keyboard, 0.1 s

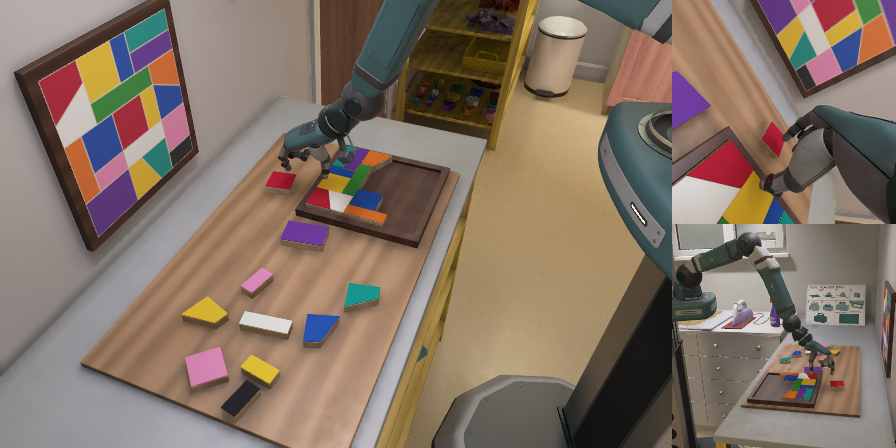R -61 670 925, 2 97 25, -96 -5 26, 42, tips 15 8 125, 15 85 125, 7 44 74. Base. Camera 746, 0 66 75, 100 0 0

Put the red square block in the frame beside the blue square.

> a13 f5 w6 q1 l1
